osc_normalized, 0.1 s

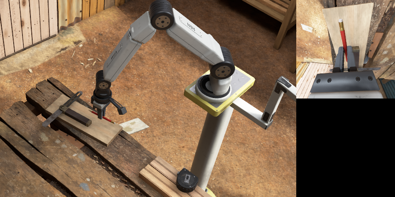R 415 -280 79, 0 0 -100, 98 21 0, 7. Camera 1347 588 1519, -57 -40 -72, -66 74 11

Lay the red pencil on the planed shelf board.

[-0.007, -0.029, -0.069, 0.000, 0.000, 0.000, 0.99]
